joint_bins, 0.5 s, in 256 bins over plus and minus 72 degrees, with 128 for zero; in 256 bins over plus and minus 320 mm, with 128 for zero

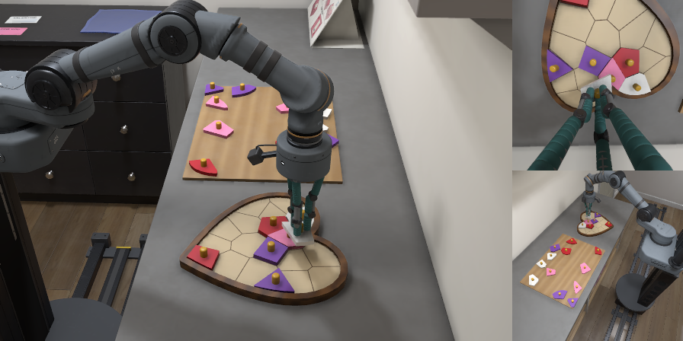R joints 19 -7 57 63 -20 72 -74, 678 -149 882, 0 0 -100, -67 74 0, 14. Torso joints 755. Base. Camera 653 -1051 1622, -6 83 -56, 100 6 0

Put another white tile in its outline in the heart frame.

128 128 128 128 128 128 128 16 128 129 90 128
